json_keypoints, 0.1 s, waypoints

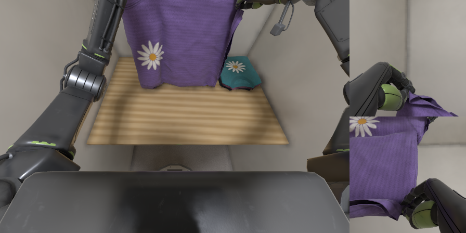R 701 -270 463, 82 -1 -57, 22 92 31, 0, tips 17 48 121, 23 60 126, 3 54 124, -12 51 122, -27 53 109. L 701 169 583, 88 0 -47, -34 -68 -65, 0, tips 11 -56 117, 23 -54 124, 2 -61 127, -12 -52 122, -28 -53 109. Base. Head 0 60. Camera 92 -2 645, 50 0 -87, 0 -100 0
{"right": {"points": [602.3, -269.0, 531.7, 698.6, -279.3, 460.1, 703.0, -260.8, 466.3], "thumb": [16.8, 47.6, 121.2], "index": [22.8, 60.2, 126.3], "middle": [3.4, 53.7, 123.6], "ring": [-12.1, 51.2, 121.7], "little": [-27.2, 53.4, 109.3]}, "left": {"points": [594.8, 168.3, 638.6, 697.6, 161.9, 576.2, 704.4, 175.5, 589.3], "thumb": [11.2, -56.0, 117.2], "index": [22.6, -53.6, 124.5], "middle": [1.9, -61.4, 126.8], "ring": [-12.5, -52.0, 121.7], "little": [-28.0, -53.2, 109.2]}, "base": [0.0, 0.0, 0.000], "head": [-0.001, 1.046]}

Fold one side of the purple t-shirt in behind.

{"right": {"points": [610.2, -271.5, 531.7, 707.1, -282.2, 460.9, 711.5, -263.7, 467.1], "thumb": [21.1, 80.6, 98.8], "index": [19.5, 33.0, 113.4], "middle": [4.7, 46.7, 119.6], "ring": [-12.1, 51.3, 121.8], "little": [-27.1, 53.4, 109.3]}, "left": {"points": [601.6, 166.4, 638.7, 704.9, 159.3, 577.3, 711.7, 172.8, 590.4], "thumb": [20.3, -78.3, 101.8], "index": [19.2, -34.0, 113.7], "middle": [4.7, -44.4, 119.2], "ring": [-12.2, -52.3, 122.0]}, "base": [-8.3, 2.6, 0.000], "head": [-0.003, 1.045]}
